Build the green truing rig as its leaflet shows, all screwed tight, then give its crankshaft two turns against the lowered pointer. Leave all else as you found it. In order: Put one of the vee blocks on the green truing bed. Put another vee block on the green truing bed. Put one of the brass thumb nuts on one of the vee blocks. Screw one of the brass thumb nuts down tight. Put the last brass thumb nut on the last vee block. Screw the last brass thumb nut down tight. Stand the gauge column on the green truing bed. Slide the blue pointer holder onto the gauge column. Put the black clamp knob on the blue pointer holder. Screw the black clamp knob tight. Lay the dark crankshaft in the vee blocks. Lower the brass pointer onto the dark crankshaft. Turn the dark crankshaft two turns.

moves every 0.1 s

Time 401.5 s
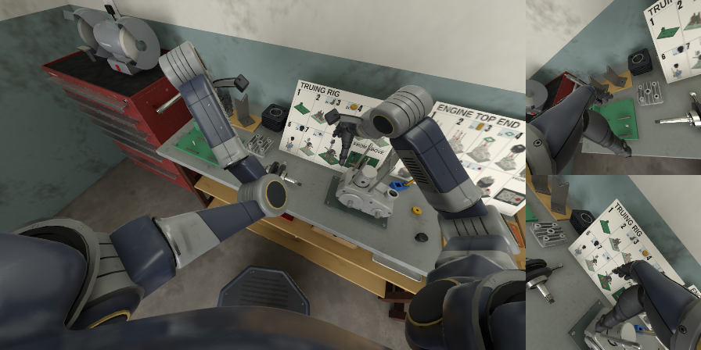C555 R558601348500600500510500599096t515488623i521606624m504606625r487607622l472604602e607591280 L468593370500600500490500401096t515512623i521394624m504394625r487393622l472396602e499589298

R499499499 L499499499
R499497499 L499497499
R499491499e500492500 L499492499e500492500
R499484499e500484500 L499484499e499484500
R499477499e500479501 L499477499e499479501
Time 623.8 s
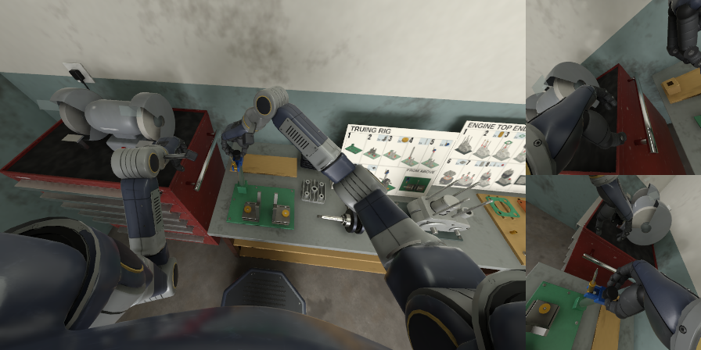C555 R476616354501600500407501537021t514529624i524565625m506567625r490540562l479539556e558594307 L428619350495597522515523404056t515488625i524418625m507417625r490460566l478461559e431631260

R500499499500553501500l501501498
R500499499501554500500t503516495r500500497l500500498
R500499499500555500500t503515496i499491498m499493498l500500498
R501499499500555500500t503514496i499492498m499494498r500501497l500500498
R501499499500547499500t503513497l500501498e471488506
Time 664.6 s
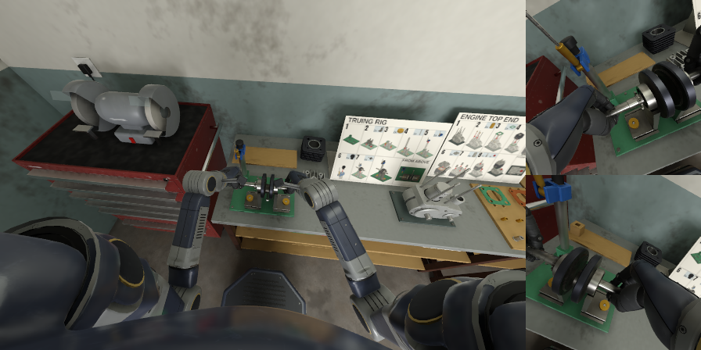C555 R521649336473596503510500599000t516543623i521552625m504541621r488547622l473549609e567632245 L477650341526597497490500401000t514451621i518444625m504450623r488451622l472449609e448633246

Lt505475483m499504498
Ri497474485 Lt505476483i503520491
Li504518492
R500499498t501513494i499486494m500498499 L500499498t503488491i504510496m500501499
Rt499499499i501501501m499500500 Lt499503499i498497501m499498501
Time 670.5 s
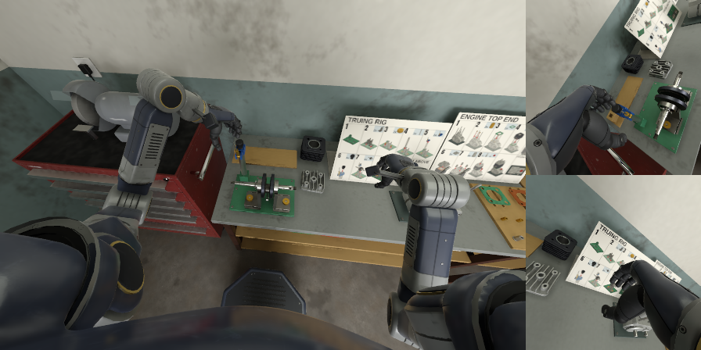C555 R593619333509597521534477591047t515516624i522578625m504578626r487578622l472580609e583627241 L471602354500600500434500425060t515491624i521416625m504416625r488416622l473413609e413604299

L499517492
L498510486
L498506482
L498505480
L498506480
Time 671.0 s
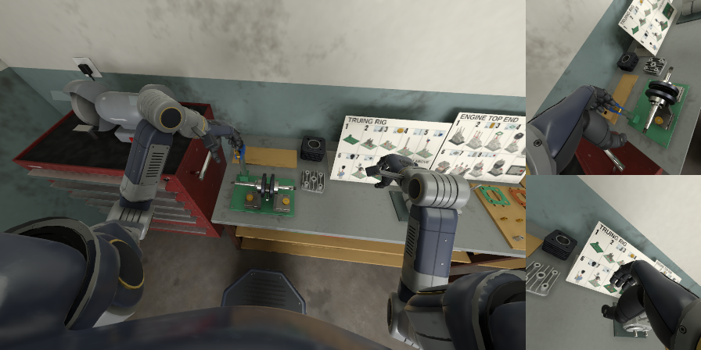C555 R593619333509597521534477591047t515516624i522578625m504578626r487578622l472580609e583627241 L470607346500600500434500425060t515491624i521416625m504416625r488416622l473413609e413611292

L497508481
L498511482
L498513483e500511482
L498514485e501511481
L498515487
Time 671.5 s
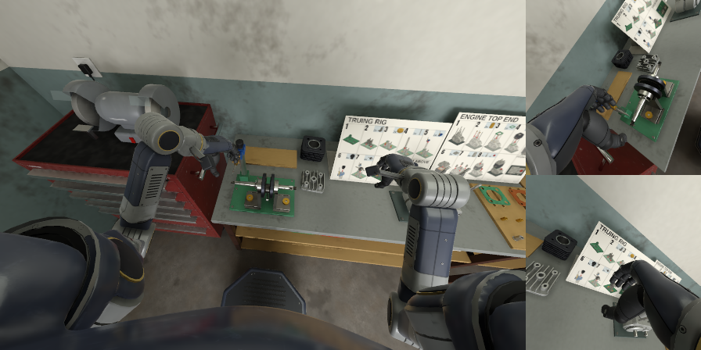C555 R593619333509597521534477591047t515516624i522578625m504578626r487578622l472580609e583627241 L469614337500600500434500425060t515491624i521416625m504416625r488416622l473413609e414618282

L499517489
L499518492
L499519494
L500520496
L500520498
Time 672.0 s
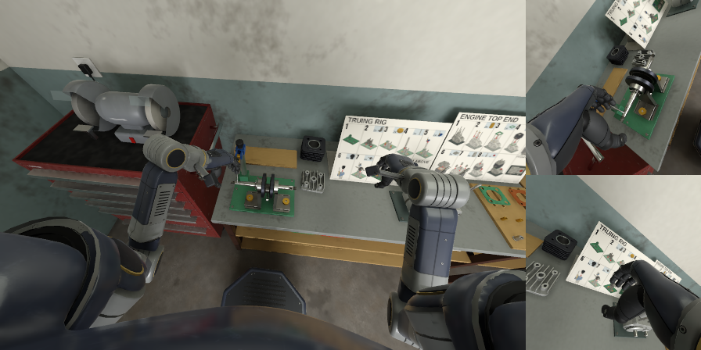C555 R593619333509597521534477591047t515516624i522578625m504578626r487578622l472580609e583627241 L469625334500600500434500425060t515491624i521416625m504416625r488416622l473413609e420626270

L500519500
L500517503
L500515504
L500512504
L500510504
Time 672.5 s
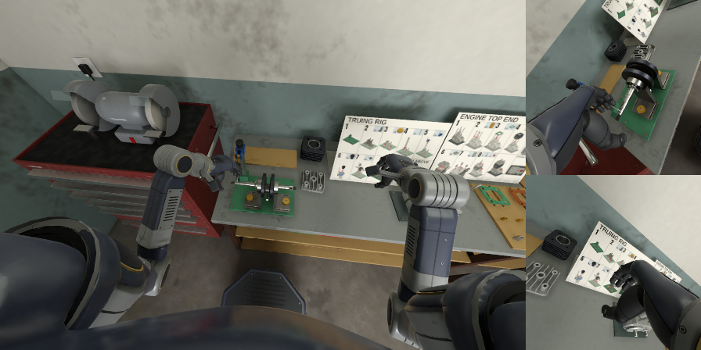C555 R593619333509597521534477591047t515516624i522578625m504578626r487578622l472580609e583627241 L469633337500600500434500425060t515491624i521416625m504416625r488416622l473413609e425629264

L500508503
L500507503
L500505502
L499503502
L499502502m499497501
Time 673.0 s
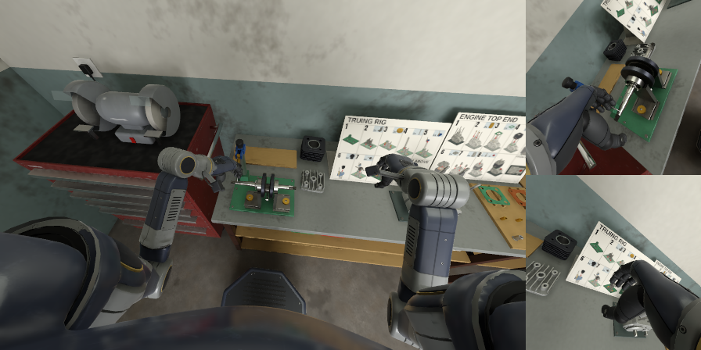C555 R593619333509597521534477591047t515516624i522578625m504578626r487578622l472580609e583627242 L469636338501600501434501425059t515491624i521416625m505419624r488416622l473413609e426630263

Lm498496501
Lm498495501
hold
Lm498495501
Lm498494501
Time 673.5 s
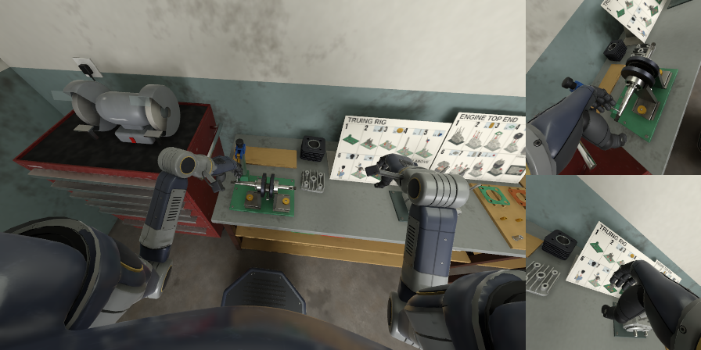C555 R593619334509597521534477591047t515516624i522578625m504578626r487578622l472580609e583627242 L469636338501600501434501425059t515491624i521416625m504418625r488416622l473413609e426630263

hold
hold
Lm498493500
hold
hold
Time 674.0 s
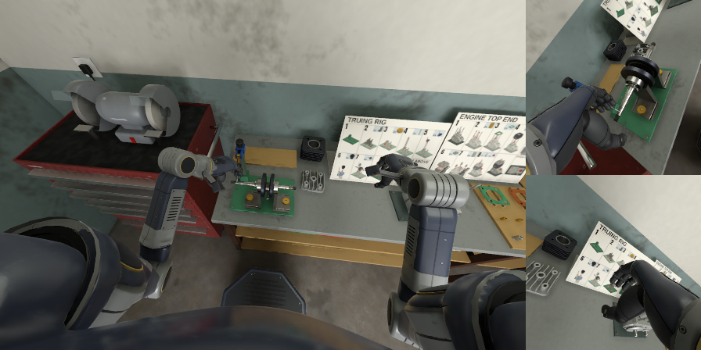C555 R593619334509597521534477591047t515516624i522578625m504578626r487578622l472580609e583627242 L469636338501600501434501425059t515491624i521416625m504417625r488416622l473413609e426630263

Lm498492501
hold
hold
Lm498492501
hold
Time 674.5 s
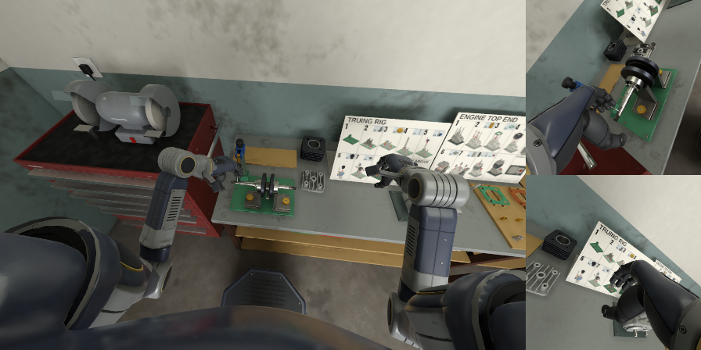C555 R593619334509597521534477591047t515516624i522578625m504578626r487578622l472580609e583627242 L469636338501600501434501425060t515491624i521416625m504417625r488416622l473413609e426630263

L499499499
L499496497
L499491493m499493500
L500485488500498500500t500503500i500497500m499492499r500496500l500497500
L505483487500496500500t500512500i500488500m501489499r500488500l500492498
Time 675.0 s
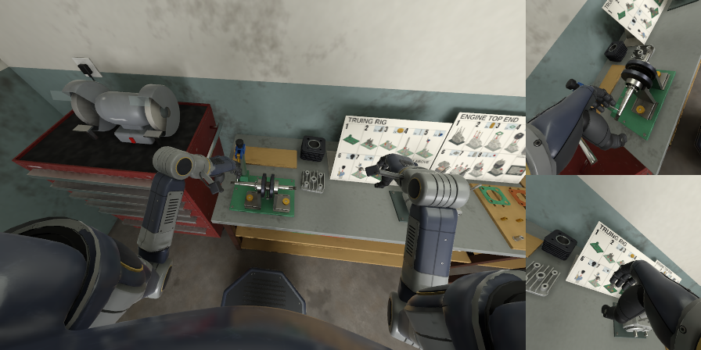C555 R593619333509597521534477591047t515516624i522578625m504578626r487578622l472580609e583627241 L469631334500600500436501423067t515492624i521414625m502407625r487413622l472411609e426630262

L513485490500494500500t500519499i500482500m501486499r500481500l500487495e494496511
L522489496499490500500t500518499i500485500m502488500l500486494e495494518
L528493502499487500500r500491500e500494524
L533496506500485500500i500496499r500495500e504493529
L535498507500484500500
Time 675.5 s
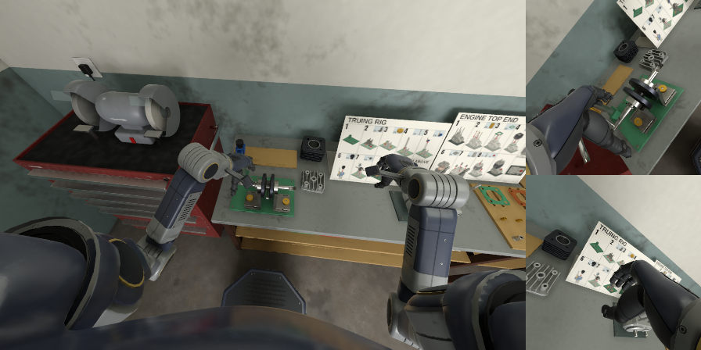C555 R593619333509597521534477591047t515516624i522578625m504578626r487578622l472580609e583627241 L484627335500600500455500411096t515512623i521395624m504393625r487393622l473397603e426627273

L536499507500483500500l499498499
L536499508501483500500
L535499508501484500500
L533500507500485499500
L526502505500488499500
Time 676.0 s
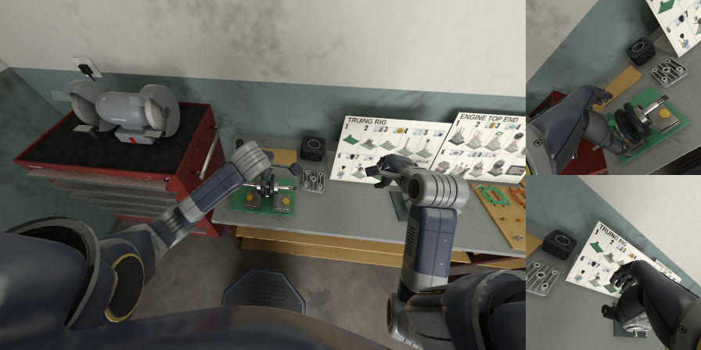C555 R593619333509597521534477591047t515516624i522578625m504578626r487578622l472580609e583627241 L503627340500600499483499401096t515512623i521394624m504393625r487393622l472396602e436621291

L518504503501492500500
L510504501501495500500
L503504500
L500503500
L499501499
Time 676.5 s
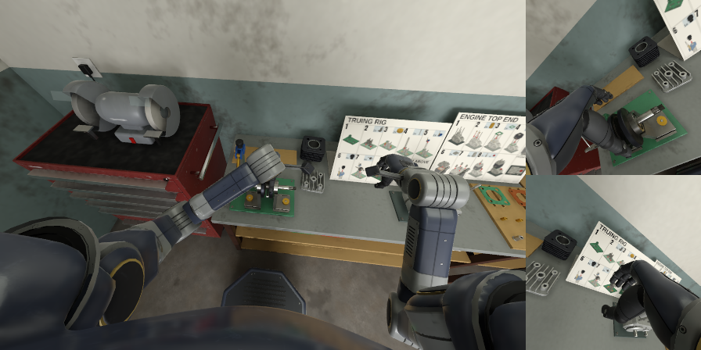C555 R593619333509597521534477591047t515516624i522578625m504578626r487578622l472580609e583627241 L507629341500600500489500401096t515512623i521394624m504393625r487393622l472396602e441620294

hold
hold
L500509502
L500520504e495505492
L499525501e494507489
L499524498e495508486
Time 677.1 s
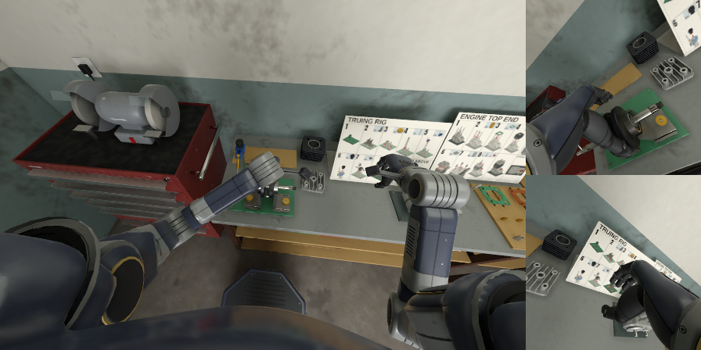C555 R593619333509597521534477591047t515516624i522578625m504578626r487578622l472580609e583627241 L507638342500600500489500401096t515512623i521394624m504393625r487393622l472396602e439622291

L499521496
L499516494
L498511492
L498504490t500498501
L498493491
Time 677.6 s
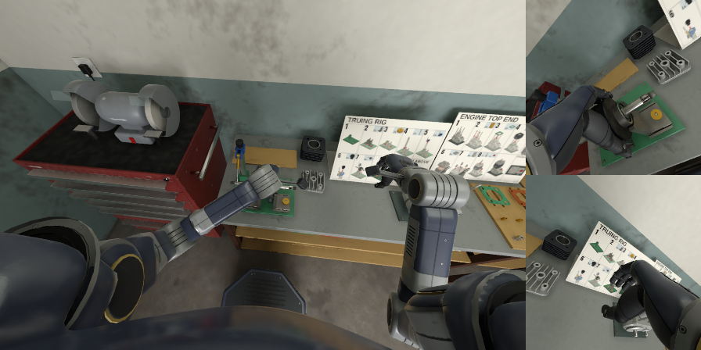C555 R593619333509597521534477591047t515516624i522578625m504578626r487578622l472580609e583627241 L507644338500600500489500401096t515512623i521392623m504393625r487393622l472396602e438626284

L498483492
L498479489i500503501
L498480485
L498484481t500501500
L497487478i500504502r500501500
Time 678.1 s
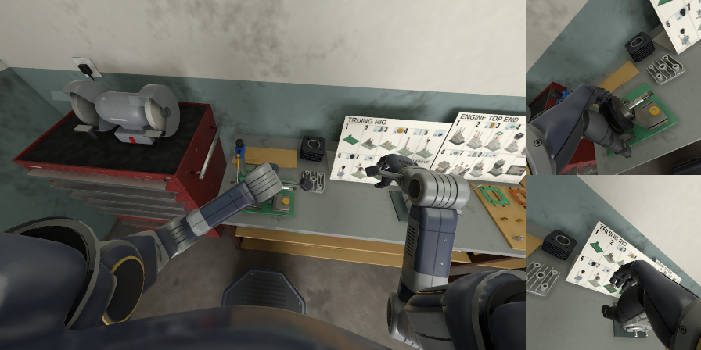C555 R593619333509597521534477591047t515516624i522578625m504578626r487578622l472580609e583627241 L506634331500600501490501401096t515512623i521391623m504393625r487392622l472396602e439625286

L497492476499500500500m500501500
L497497475i500506502r500502500e500503494
L497504474e498505489
L497510475i500505502
L497516477i500502501
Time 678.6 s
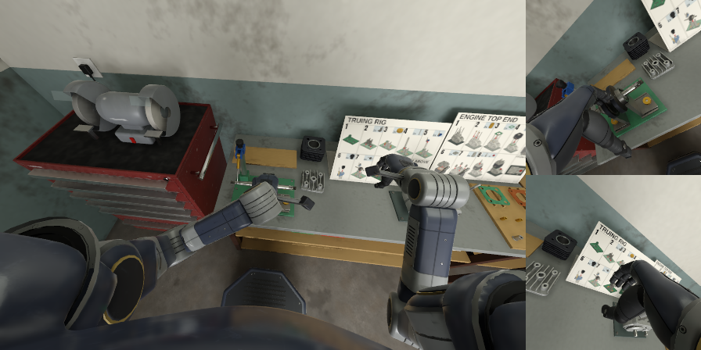C555 R593619333509597521534477591047t515516624i522578625m504578626r487578622l472580609e583627242 L505633319501600502490502401096t515512623i521398625m504394625r487394622l472396602e439627281

L497521481r500499500
L497525486i500498499
L498524491i500496499m500499500r500496499
L499515496i500494498r500495499
Lm501498500r500493498
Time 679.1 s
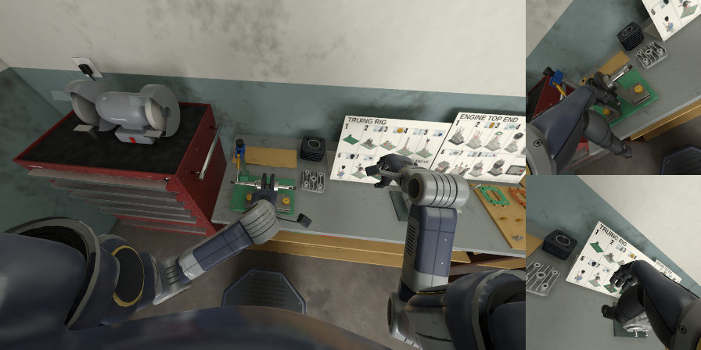C555 R593619333509597521534477591047t515516624i522578625m504578626r487578622l472580609e583627241 L504643312500600500490500400096t515512623i521397625m503395626r488397623l472396602e439633262

Lr500493498
Li500496499m501498500r500493498
Lm501498499r499492498
Li500496498r499492497
Lr499491497
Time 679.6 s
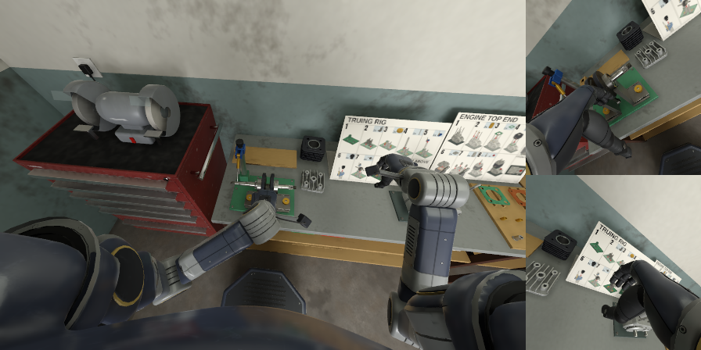C555 R593619333509597521534477591047t515516624i522578625m504578626r487578622l472580609e583627242 L504643312500600499490499400096t515513623i521395624m503393625r488395622l472396602e439633262

Li500496499m502499500
Lr499491497
Li501497499
Lr499491497
hold
Lm502500500r499490497
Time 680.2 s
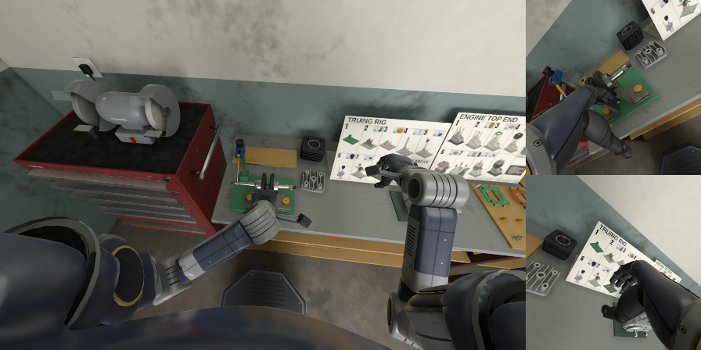C555 R593619334509597521534477591047t515516624i522578625m504578626r487578622l472580609e583627242 L504643312500600499490499400096t515513623i521394624m504393625r488395622l472396602e439633262

Li500497499
Lm502501500r498490496
L499503502i500498499r498490496e498500499
L499511501i500500499e497501488
L500517500i500501500r498489496e491499490
L500519500i500501501e483496506
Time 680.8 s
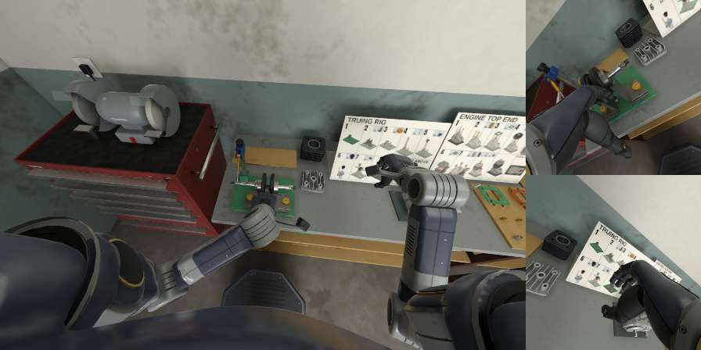C555 R593619334509597521534477591047t515516624i522578625m504578626r487578622l472580609e583627242 L504648311500600500491500400096t515513623i521394623m504394625r487393622l472396602e437633259

L499517497i500501501
L498508491i500500501
L498495488
L499481491m499500500r500502501
L500470495r501508503
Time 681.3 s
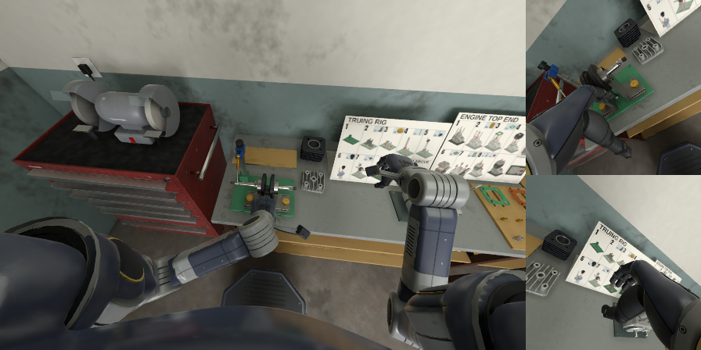C555 R593619333509597521534477591047t515516624i522578625m504578626r487578622l472580609e583627241 L504646307500600500490500401096t515513623i521394624m505394625r486386619l472396602e433631261

L500471499r501508503e549508445
L500478503m499500500r501506502e561500433
L499482509e560492447
L500483511e551488469
L500483511e543488485
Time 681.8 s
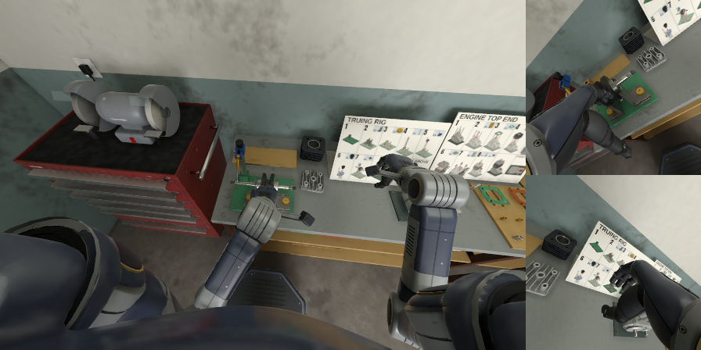C555 R593619333509597521534477591047t515516624i522578625m504578626r487578622l472580609e583627241 L504634311500600499490499401096t515512623i521394624m504394625r487393621l472396602e463630235

L501483514e542486493
L502482527e553481503
L504483540e556478517
L504494547e543482527
L504508546e525489527
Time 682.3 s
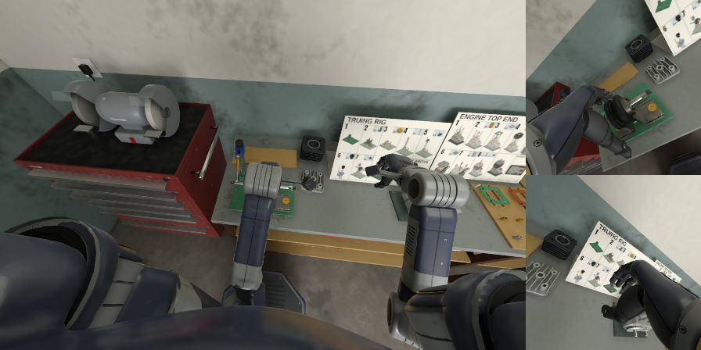C555 R593619333509597521534477591047t515516624i522578625m504578626r487578622l472580609e582627241 L506628330500600499490499401096t515513623i521394624m504394625r487393621l472396602e489620240

L503522538e508497520
L502531527e495504511
L500534513e486510502
L500532501
L500521494
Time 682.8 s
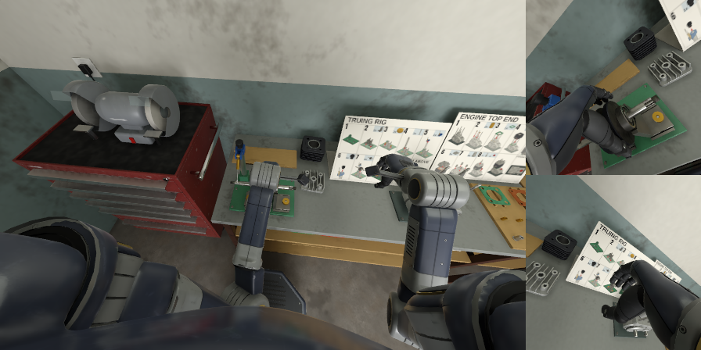C555 R593619333509597521534477591047t515516624i522578625m504578626r487578622l472580609e583627241 L507643340500600500490500401096t515513623i521394624m504394625r487393621l472396602e488622245

L498507491
L498493491
L498483492
L498479489
L498481484
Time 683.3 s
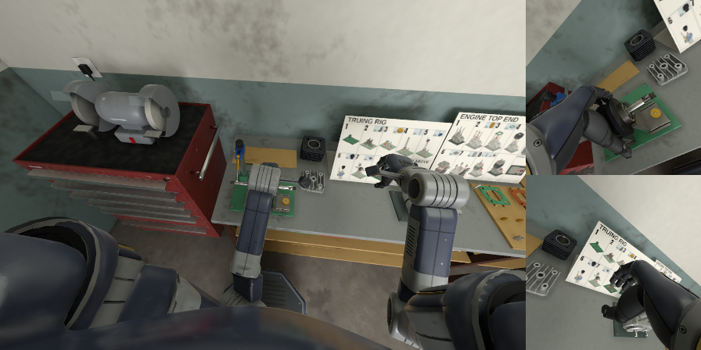C555 R593619333509597521534477591047t515516624i522578625m504578626r487578622l472580609e583627241 L506637335500600500490500401096t515513623i521392623m504394625r487393621l472396602e487622242

L497484480
L497487478i499503501e492503492
L496493476i499505502
L496498475
L497504475i500507502
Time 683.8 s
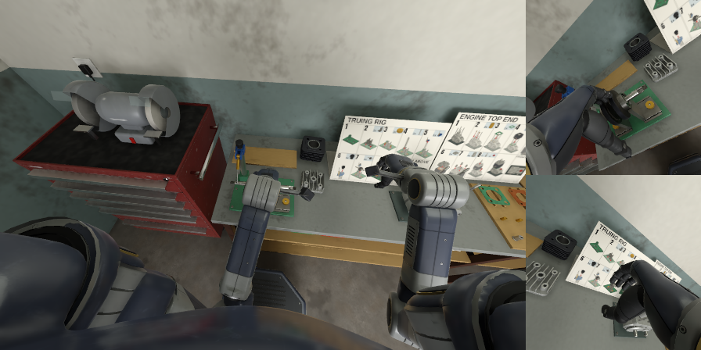C555 R593619333509597521534477591047t515516624i522578625m504578626r487578622l472580609e583627241 L505632324501600502490502401096t515513623i521391623m504394625r487392621l472396602e482624237

L497510475
L496516477i500507502m501500500r501502501
L496522480
L497527485i501505502e462511503
L498524491i501500500m500499500r500498499e466509508
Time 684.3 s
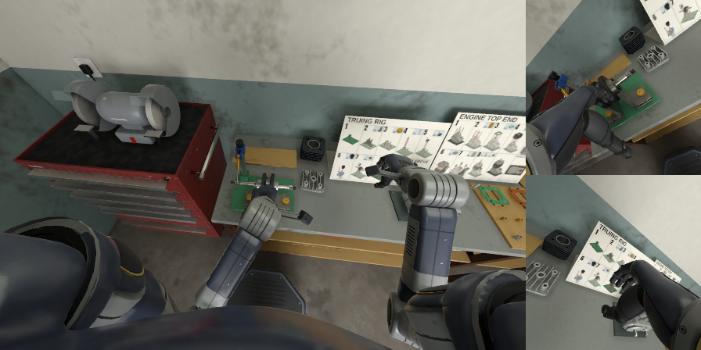C555 R593619334509597521534477591047t515516624i522578625m504578626r487578622l472580609e583627242 L504640313500600501490501401096t515513623i521399625m504396625r488397623l472396602e462630234

L498514496i500497499r499496499e481504506
L499505499i500496499m501497500r499495498
Li500496499r499494498
Li500497499r499494498
Li500497499m501498499r499494499
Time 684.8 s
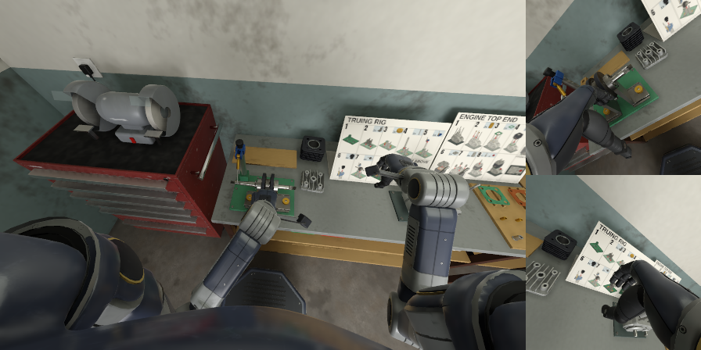C555 R593619334509597521534477591047t515516624i522578625m504578626r487578622l472580609e583627242 L504643312500600500490500400096t515513623i521397625m503394626r488396622l472396602e457631235

Lr499494498
L499503501m502498499r499493498
L499511500i500497499
L499519499i500497499m502498500r499493498
L499521499r498493498
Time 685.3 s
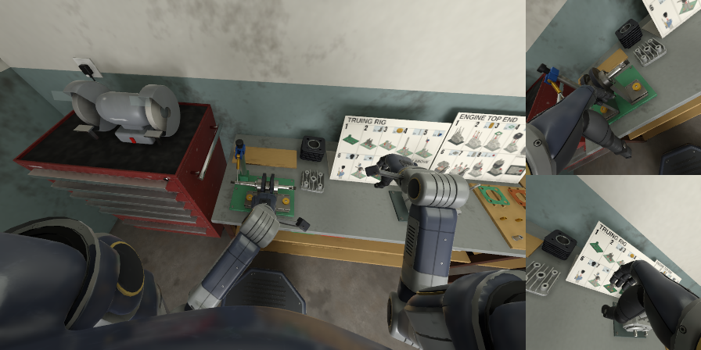C555 R593619334509597521534477591047t515516624i522578625m504578626r487578622l472580609e583627242 L504648311500600500490500400096t515513623i521394624m504392625r488395622l472396602e454631234

L499517497i501500500
L499508491i500501500r498493498
L498500486m502501500r499495498
L498498489m500502500r501502501
Lm499502500r501505501
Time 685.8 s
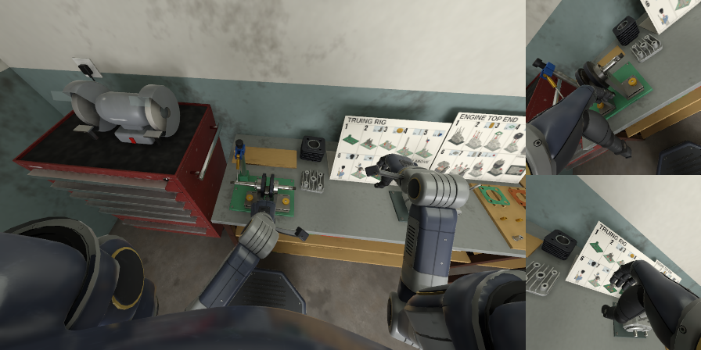C555 R593619333509597521534477591047t515516624i522578625m504578626r487578622l472580609e583627241 L504651307500600500490500401096t515512623i521394624m505393625r487389621l472396602e454628224

hold
Lr501503501
hold
hold
L498500499
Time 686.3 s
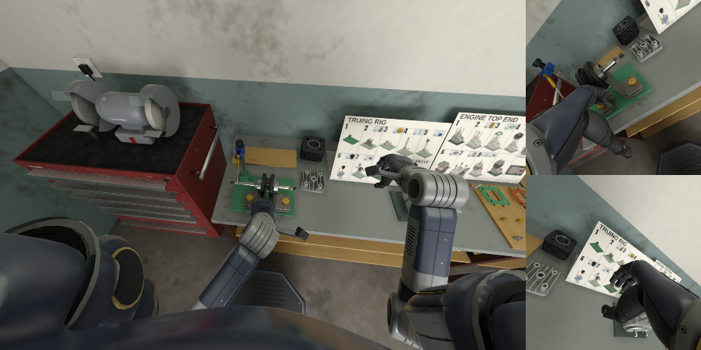C555 R593619333509597521534477591047t515516624i522578625m504578626r487578622l472580609e583627241 L503651307500600500490500401096t515512623i521394624m504394625r488393622l472396602e454628224

hold
hold
hold
hold
hold
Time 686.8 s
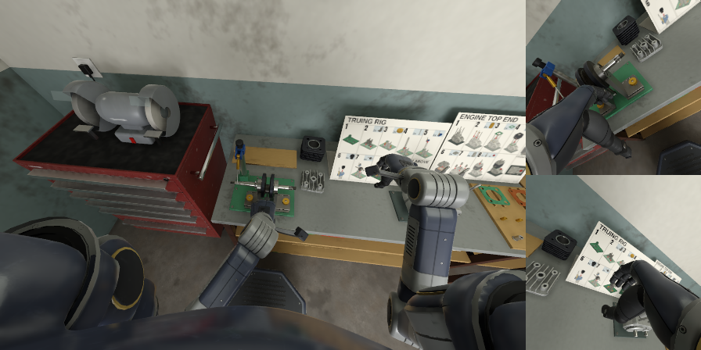C555 R593619333509597521534477591047t515516624i522578625m504578626r487578622l472580609e583627241 L503651307500600500490500401096t515512623i521394624m504394625r488393622l472396602e454628224

hold
hold
hold
hold
hold
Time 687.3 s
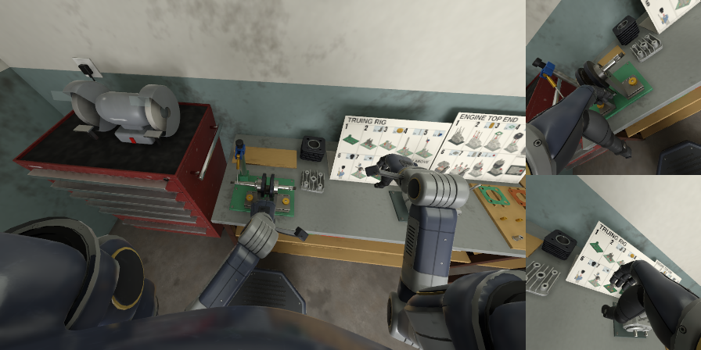C555 R593619333509597521534477591047t515516624i522578625m504578626r487578622l472580609e583627241 L503651307500600500490500401096t515512623i521394624m504394625r488393622l472396602e454628224

hold
hold
hold
hold
hold
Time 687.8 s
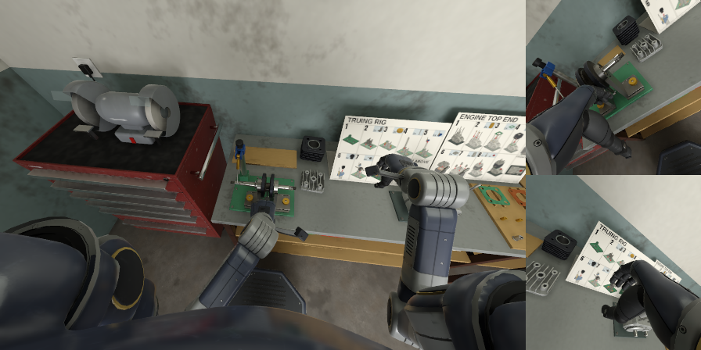C555 R593619333509597521534477591047t515516624i522578625m504578626r487578622l472580609e583627241 L503651307500600500490500401096t515512623i521394624m504394625r488393622l472396602e454628224

hold
hold
hold
hold
hold
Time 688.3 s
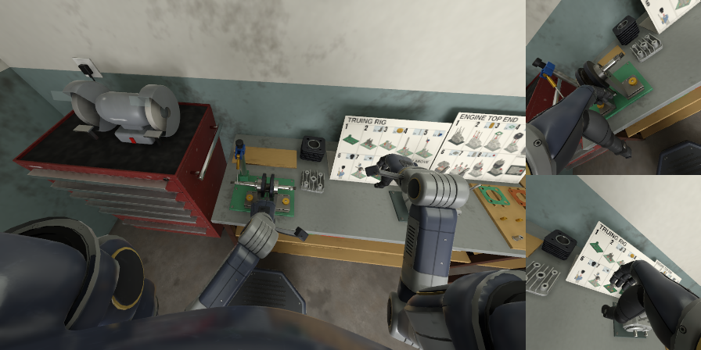C555 R593619333509597521534477591047t515516624i522578625m504578626r487578622l472580609e583627241 L503651307500600500490500401096t515512623i521394624m504394625r488393622l472396602e454628224

hold
hold
L499497499
L499486500
L500474503
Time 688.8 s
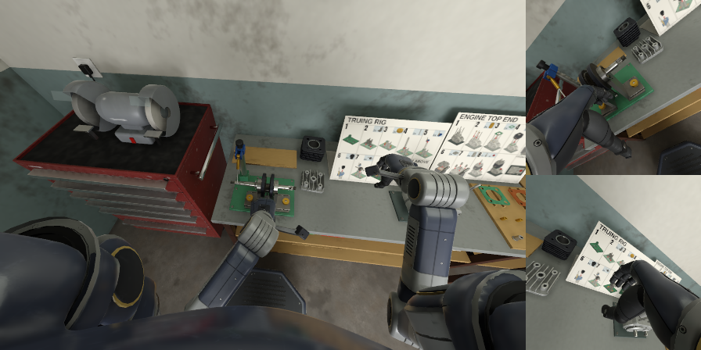C555 R593619333509597521534477591047t515516624i522578625m504578626r487578622l472580609e583627241 L503647307500600500490500401096t515512623i521394624m504394625r488393622l472396602e454629226

L500473506e504509531
L499478509e519502515
L500483510e530496500
L501492509
L501501507
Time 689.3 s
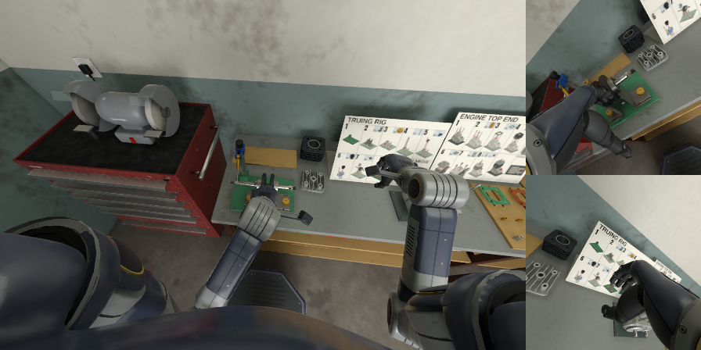C555 R593619333509597521534477591047t515516624i522578625m504578626r487578622l472580609e582627241 L504638313500600500490500401096t515512623i521394624m504394625r488393622l472396602e463630233

L500505504
L498506502
L498508500
L498509499i500496499m500499500r499497499
L499510499i500495498m500498500r499496498
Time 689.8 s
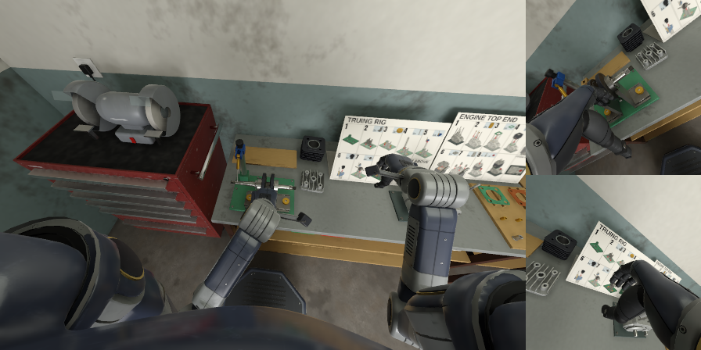C555 R593619334509597521534477591047t515516624i522578625m504578626r487578622l472580609e583627242 L504642313500600500490500401096t515513623i521397625m503395625r488396623l472396602e459631235

L499510498i500495498r499495498
L498506495i500495498e487502501
L498502491i500497499m501498500r499494499e489500498
L498500487r499496499
L497500486i500501501m501500500r500501500
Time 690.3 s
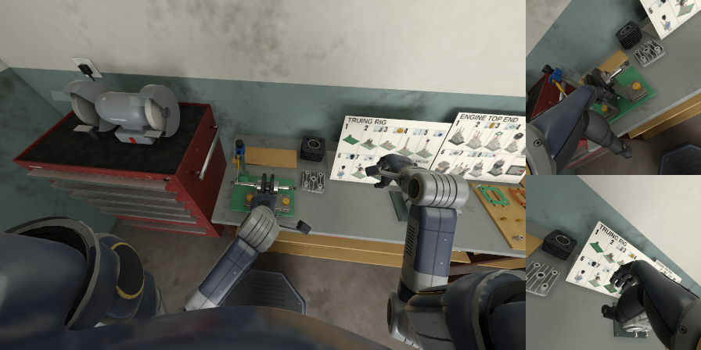C555 R593619333509597521534477591047t515516624i522578625m504578626r487578622l472580609e583627241 L503644308500600500490500401096t515513623i521392623m504392625r487390621l472396602e453631232

L498500490i500502501m500501500r500503501
hold
hold
hold
hold
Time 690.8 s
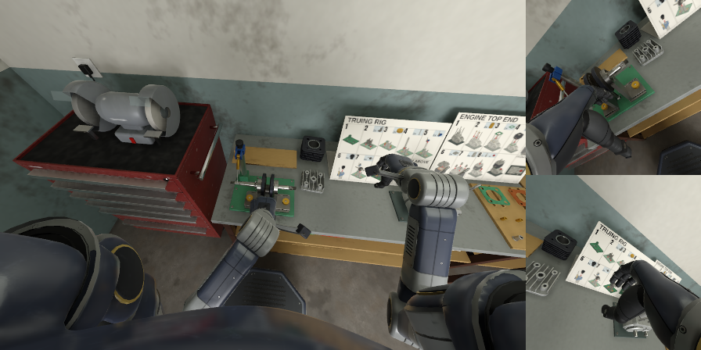C555 R593619333509597521534477591047t515516624i522578625m504578626r487578622l472580609e583627241 L503644307500600500490500401096t515512623i521395624m504393625r487393622l472396602e453630230

hold
hold
hold
hold
hold
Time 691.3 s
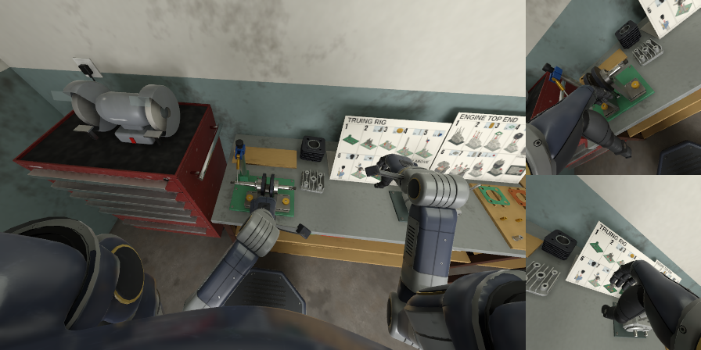C555 R593619333509597521534477591047t515516624i522578625m504578626r487578622l472580609e583627241 L503644307500600500490500401096t515512623i521395624m504393625r487393622l472396602e453630230

hold
hold
hold
B499500500
B490500500
B476500500
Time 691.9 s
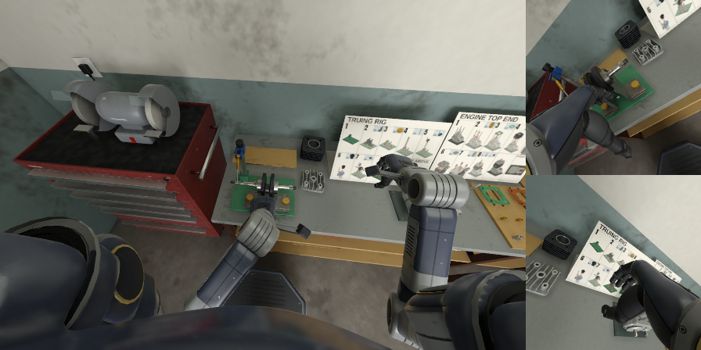C555 R593619333509597520534478591047t515516624i522578625m504578626r487578622l472580609e582627240 L503644306500600500490500401096t515512623i521394624m504393625r487393622l472396602e453630228

B461500500
B451500500
B446500500
B447500500
B454500500
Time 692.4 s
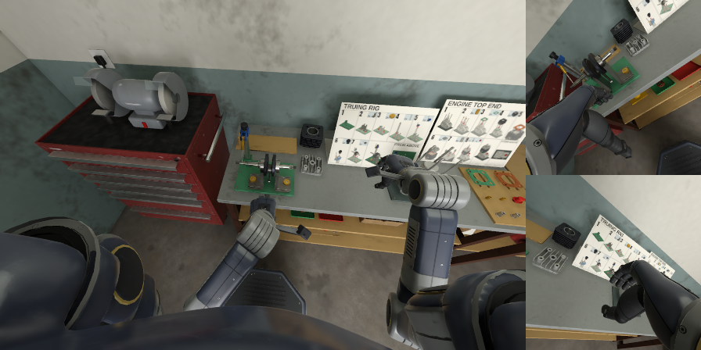C555 R593619333509597521534477591047t515516624i522578625m504578626r487578622l472580609e583628242 L503644307500600500490500401096t515512623i521394624m504393625r487393622l472396602e453630231

B466500500
B481500500
hold
hold
hold
